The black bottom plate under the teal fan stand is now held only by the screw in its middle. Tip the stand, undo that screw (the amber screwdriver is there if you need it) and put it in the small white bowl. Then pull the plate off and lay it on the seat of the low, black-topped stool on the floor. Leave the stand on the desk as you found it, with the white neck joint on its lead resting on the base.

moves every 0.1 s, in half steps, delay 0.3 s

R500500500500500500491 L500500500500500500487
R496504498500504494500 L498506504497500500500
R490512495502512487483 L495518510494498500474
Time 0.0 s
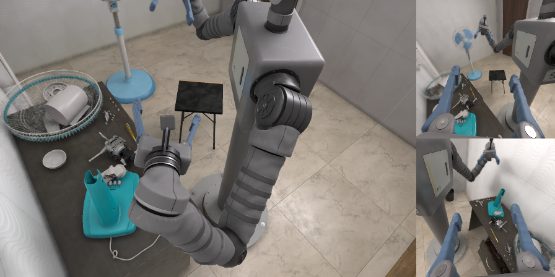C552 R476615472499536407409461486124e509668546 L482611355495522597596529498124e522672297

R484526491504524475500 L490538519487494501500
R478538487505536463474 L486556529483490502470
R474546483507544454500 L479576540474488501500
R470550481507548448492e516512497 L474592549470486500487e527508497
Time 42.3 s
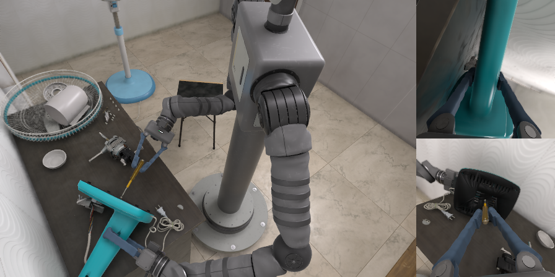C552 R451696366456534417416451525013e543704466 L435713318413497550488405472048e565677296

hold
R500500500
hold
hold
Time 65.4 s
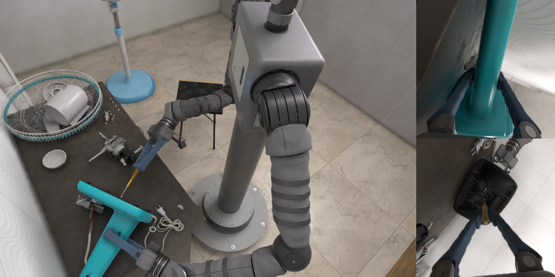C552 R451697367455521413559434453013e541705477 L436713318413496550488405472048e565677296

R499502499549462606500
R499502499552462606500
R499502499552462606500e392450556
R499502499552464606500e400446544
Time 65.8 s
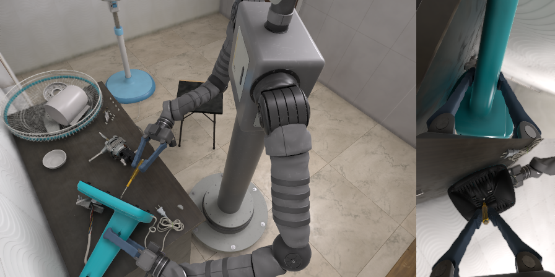C552 R451696366459521411587479455013e525703491 L436713317413496550488405472048e565677296

R500502500550464605500e404442537
R499502499550464605500e406438530
R499502499550462605500e411434523
R499502499550462608500e415434516
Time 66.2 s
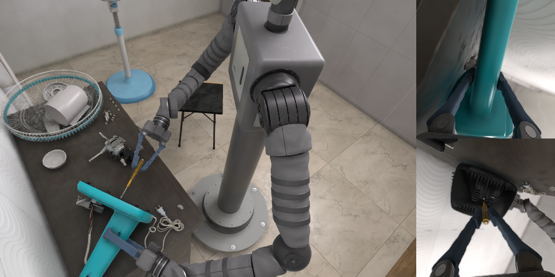C552 R452697366466525409581556485013e505694502 L436713317413496550488405472048e565677296

R499502499550462608500
R499502499549462606500
R499500499550462605500
R499500499550462605500
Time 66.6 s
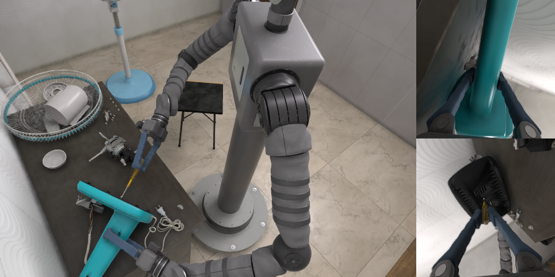C552 R452697367468531410538591518013e490683506 L436713317413496550488405472048e565677296

R499500499550462605500
R499500499549462606500
R499500499550462605500
R499500499552462606500
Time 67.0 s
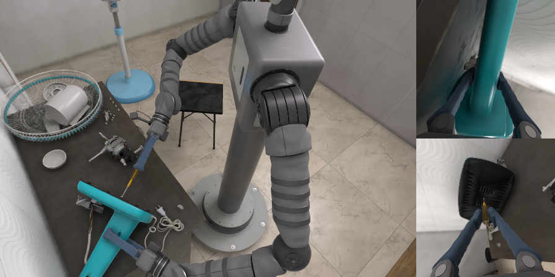C552 R452697367465538414463579550013e477671506 L436713317413496550489405472048e565677296

R499500499552462606500
R499500499550462605500
R499500499550462605500
R500500497553462605500
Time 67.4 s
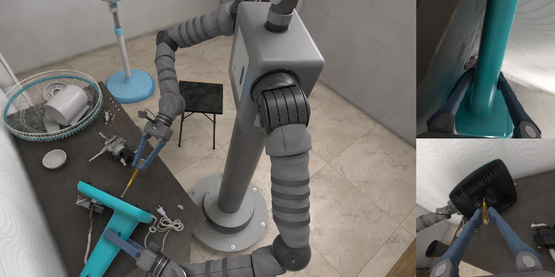C552 R451697367459539418417521552013e467660503 L436713317414496550489405472048e565677296

R500500497553462605500
R499500496553462605500
R499500496552462604500
R499500496552462604500
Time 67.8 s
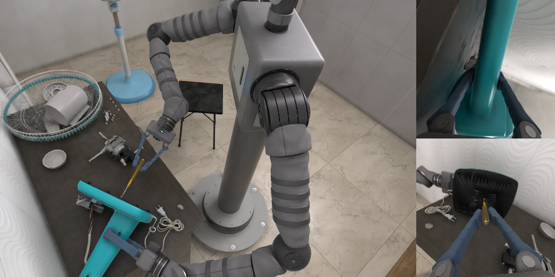C552 R451697367452535419417451528013e460648496 L436713318414496550489405472048e565677296

R500500497553462605500
R500500497553462605500
R500500497553462605500
R500500497553464605500
